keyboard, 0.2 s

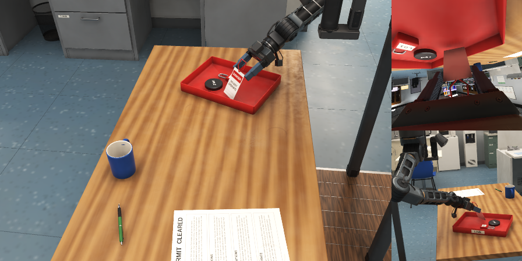R 147 767 1264, -75 54 -39, 45 -1 -89, 69. Camera 872, -3 64 77, 100 4 0

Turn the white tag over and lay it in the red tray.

> d7 f11 w4 l1 x3
